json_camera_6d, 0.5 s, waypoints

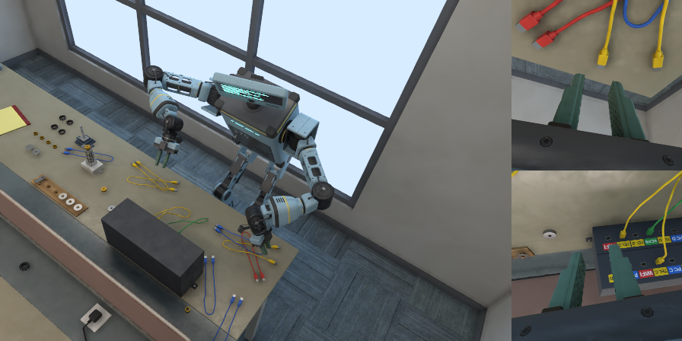R -461 -30 1846, -33 94 13, 92 35 -17, 27. L 49 352 1707, 27 78 57, 43 -62 65, 27. Base. Camera 1568, 12 -68 -72
{"right": {"position": [-0.461, -0.030, 1.846], "rotation": [0.203, -0.060, 0.977, 0.922, 0.348, -0.170], "gripper": 0.027}, "left": {"position": [0.049, 0.352, 1.707], "rotation": [-0.861, -0.071, 0.503, 0.433, -0.620, 0.654], "gripper": 0.027}, "base": [0.000, 0.000, 0.000]}

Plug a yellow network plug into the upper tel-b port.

{"right": {"position": [-0.463, -0.029, 1.847], "rotation": [0.205, -0.061, 0.977, 0.922, 0.347, -0.171], "gripper": 0.027}, "left": {"position": [0.047, 0.353, 1.706], "rotation": [-0.860, -0.070, 0.505, 0.433, -0.621, 0.653], "gripper": 0.027}, "base": [-0.005, 0.006, 0.000]}
